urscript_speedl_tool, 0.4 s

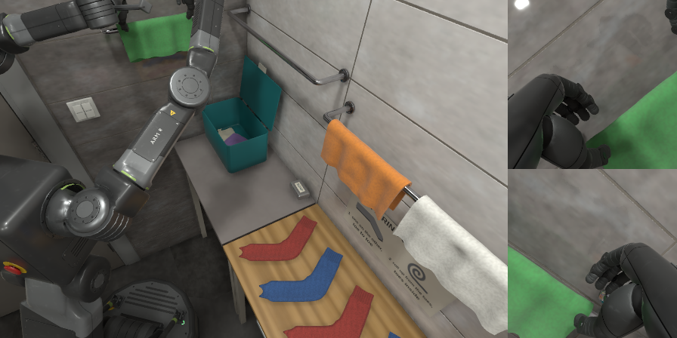R -218 317 997, -28 85 45, -46 -53 71, 41, tips 15 19 124, 21 75 126, 4 75 126, -13 76 122, -28 78 109. L -383 320 913, -14 79 60, 17 62 -77, 41, tips 15 -19 124, 21 -75 125, 4 -75 125, -13 -75 121, -27 -77 109. Base. Camera 1755, 0 73 69, 100 0 0

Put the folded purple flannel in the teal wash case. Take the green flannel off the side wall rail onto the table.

speedl(in_tool([0.005, 0.026, 0.029, 0.00, 0.00, 0.00]), a=5) # right
rq_move(151) # right
set_thumb([0.000, 0.003, 0.000]) # right
set_index([0.000, -0.003, 0.000]) # right
set_middle([0.000, -0.003, 0.000]) # right
set_ring([0.000, -0.003, 0.000]) # right
set_little([0.000, -0.003, 0.000]) # right
speedl(in_tool([0.001, -0.024, 0.024, 0.00, 0.00, 0.00]), a=5) # left
rq_move(151) # left
set_thumb([0.000, 0.000, 0.000]) # left
set_index([0.000, 0.003, 0.000]) # left
set_middle([0.000, 0.003, 0.000]) # left
set_ring([0.000, 0.003, 0.000]) # left
set_little([0.000, 0.003, 0.000]) # left
set_base([0.000, 0.000, 0.000])
